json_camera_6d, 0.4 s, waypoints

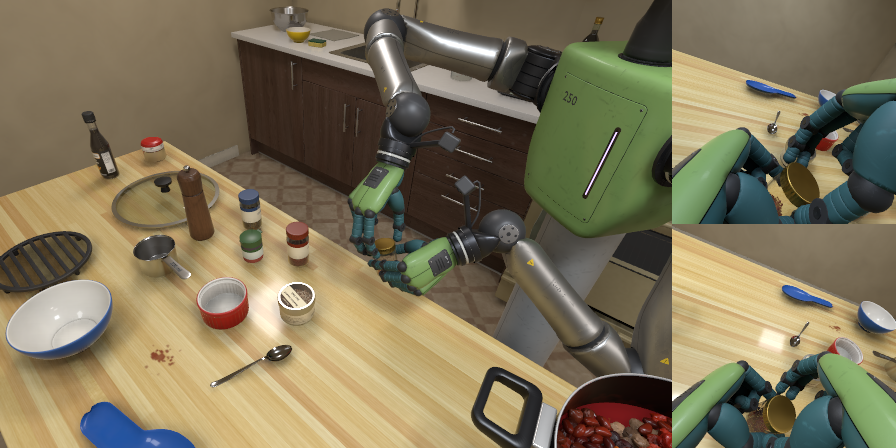R 86 33 686, 20 85 49, -79 44 -44, 45, tips 15 17 124, 24 76 126, 7 77 125, -10 40 66, -21 39 60. L 72 72 705, -73 10 67, 54 -51 67, 18, tips 16 -14 123, 17 -50 125, 6 -45 62, -10 -43 56, -22 -42 51. Camera 581, 2 -79 -61
{"right": {"position": [0.086, 0.033, 0.686], "rotation": [0.585, 0.295, -0.756, -0.786, 0.437, -0.437], "gripper": 0.045, "thumb": [0.015, 0.017, 0.124], "index": [0.024, 0.076, 0.126], "middle": [0.007, 0.077, 0.125], "ring": [-0.010, 0.040, 0.066], "little": [-0.021, 0.039, 0.060]}, "left": {"position": [0.072, 0.072, 0.705], "rotation": [-0.408, -0.853, -0.324, 0.542, -0.512, 0.666], "gripper": 0.018, "thumb": [0.016, -0.014, 0.123], "index": [0.017, -0.050, 0.125], "middle": [0.006, -0.045, 0.062], "ring": [-0.010, -0.043, 0.056], "little": [-0.022, -0.042, 0.051]}}

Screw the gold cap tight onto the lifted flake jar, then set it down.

{"right": {"position": [0.086, 0.033, 0.686], "rotation": [0.584, 0.295, -0.756, -0.786, 0.437, -0.437], "gripper": 0.020, "thumb": [0.015, 0.024, 0.124], "index": [0.024, 0.067, 0.125], "middle": [0.007, 0.072, 0.125], "ring": [-0.010, 0.040, 0.066], "little": [-0.021, 0.039, 0.060]}, "left": {"position": [0.072, 0.072, 0.705], "rotation": [-0.408, -0.853, -0.324, 0.542, -0.512, 0.666], "gripper": 0.003, "thumb": [0.019, -0.050, 0.114], "index": [0.023, -0.020, 0.108], "middle": [0.006, -0.045, 0.062], "ring": [-0.011, -0.043, 0.055], "little": [-0.022, -0.042, 0.051]}}
